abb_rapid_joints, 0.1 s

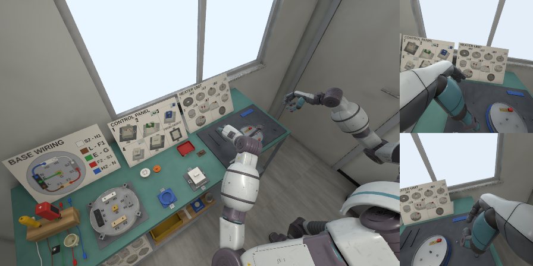R joints 18 42 1 127 42 -72 65, 618 -284 236, 27 58 -77, 91 -42 0, 6, tips 24 40 133, 27 77 135, 9 55 93. L joints 37 46 -30 128 33 -71 83, 636 139 236, 22 -57 -79, -94 -34 -2, 119, tips 22 14 151, 30 -130 153, 6 -131 155. Torso joints 553. Base. Camera 242 690 1034, 49 -39 -78, -58 -81 3
T_ROB_R: MoveAbsJ [17.6,41.7,1.1,126.9,41.9,-72.4,65.2], vmax, fine, tool0;
T_ROB_R: g_MoveTo 5.8;
T_ROB_R: Set_thumb [24.1,39.6,133.4];
T_ROB_R: Set_index [26.7,76.9,135.2];
T_ROB_R: Set_middle [8.9,54.7,92.6];
T_ROB_L: MoveAbsJ [37.0,46.3,-29.9,127.6,32.8,-70.9,83.3], vmax, fine, tool0;
T_ROB_L: g_MoveTo 119.0;
T_ROB_L: Set_thumb [21.8,13.7,151.4];
T_ROB_L: Set_index [29.9,-130.1,153.4];
T_ROB_L: Set_middle [5.9,-130.6,154.5];
Set_torso [553.2];
Set_base [0.0,0.0,0.0];

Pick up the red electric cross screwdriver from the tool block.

T_ROB_R: g_MoveTo 5.7;
T_ROB_R: Set_thumb [24.0,39.0,133.3];
T_ROB_R: Set_index [26.8,77.5,135.1];
T_ROB_R: Set_middle [8.9,54.8,92.6];
T_ROB_L: MoveAbsJ [38.6,45.7,-27.9,124.1,32.9,-72.1,77.2], vmax, fine, tool0;
T_ROB_L: g_MoveTo 118.5;
T_ROB_L: Set_thumb [22.2,14.1,151.5];
T_ROB_L: Set_index [29.9,-130.2,153.8];
T_ROB_L: Set_middle [5.8,-130.3,155.0];
Set_base [-0.1,-0.1,0.0];
